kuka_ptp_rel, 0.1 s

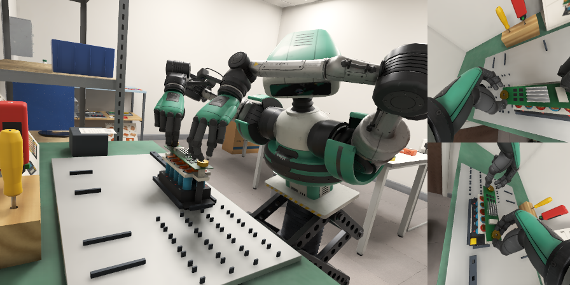R joints 133 53 -95 110 111 -62 -2, 511 -84 124, 0 0 -100, 51 86 0, 15, tips 15 32 123, 22 64 125, 6 61 124, -10 43 56, -22 42 51. L joints 151 33 -107 113 91 -91 100, 510 83 142, 0 -1 -100, -89 -45 1, 32, tips 15 -23 125, 24 -70 125, 6 -70 125, -10 -40 66, -22 -39 60. Torso joints 121. Base. Camera 821 587 313, -54 -81 -24, -84 52 13

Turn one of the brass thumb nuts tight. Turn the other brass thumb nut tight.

R: GRIP(0.3)
L: PTP_REL {A1 -0.27, A2 -0.19, A3 -0.06, A4 0.10, A5 -0.04, A6 0.01, A7 -0.32}
